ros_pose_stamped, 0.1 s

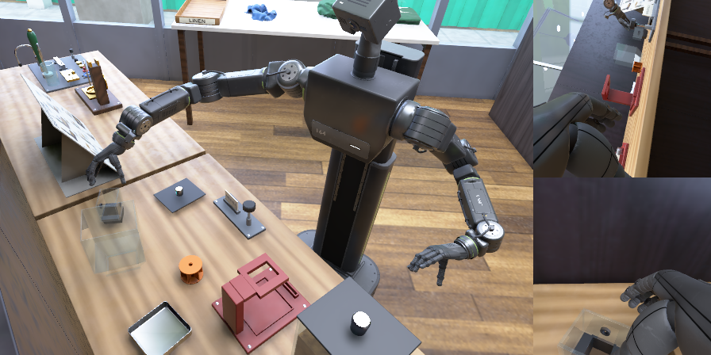R 610 -485 138, 35 36 -87, 72 -69 0, 76, tips 13 -5 105, 18 83 105, 3 84 105, -10 84 102, -24 84 88. L 228 373 40, 72 -3 -69, -40 79 -46, 81, tips 13 10 103, 18 -89 104, 3 -90 105, -11 -90 102, -24 -88 86. Camera 998 377 880, -62 -45 -64, -62 78 5
right_pose: {position: {x: 0.6104, y: -0.4848, z: 0.1384}, orientation: {x: -0.888, y: -0.379, z: -0.238, w: 0.101}}
right_gripper: {position: 0.0760}
right_thumb: {thumb_x: 0.0127, thumb_y: -0.0050, thumb_z: 0.1047}
right_index: {index_x: 0.0177, index_y: 0.0831, index_z: 0.1053}
right_middle: {middle_x: 0.0034, middle_y: 0.0841, middle_z: 0.1052}
right_ring: {ring_x: -0.0105, ring_y: 0.0843, ring_z: 0.1022}
right_little: {little_x: -0.0236, little_y: 0.0841, little_z: 0.0879}
left_pose: {position: {x: 0.2275, y: 0.3729, z: 0.0397}, orientation: {x: -0.290, y: 0.873, z: -0.139, w: 0.366}}
left_gripper: {position: 0.0806}
left_thumb: {thumb_x: 0.0126, thumb_y: 0.0104, thumb_z: 0.1033}
left_index: {index_x: 0.0177, index_y: -0.0891, index_z: 0.1042}
left_middle: {middle_x: 0.0033, middle_y: -0.0896, middle_z: 0.1052}
left_ring: {ring_x: -0.0105, ring_y: -0.0901, ring_z: 0.1021}
left_little: {little_x: -0.0236, little_y: -0.0879, little_z: 0.0857}

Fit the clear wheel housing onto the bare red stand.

right_pose: {position: {x: 0.6115, y: -0.4844, z: 0.1346}, orientation: {x: -0.888, y: -0.379, z: -0.238, w: 0.101}}
right_gripper: {position: 0.0758}
right_thumb: {thumb_x: 0.0127, thumb_y: -0.0046, thumb_z: 0.1043}
right_index: {index_x: 0.0178, index_y: 0.0840, index_z: 0.1053}
right_middle: {middle_x: 0.0033, middle_y: 0.0839, middle_z: 0.1052}
right_ring: {ring_x: -0.0105, ring_y: 0.0838, ring_z: 0.1022}
right_little: {little_x: -0.0236, little_y: 0.0848, little_z: 0.0878}
left_pose: {position: {x: 0.2275, y: 0.3728, z: 0.0397}, orientation: {x: -0.290, y: 0.873, z: -0.139, w: 0.366}}
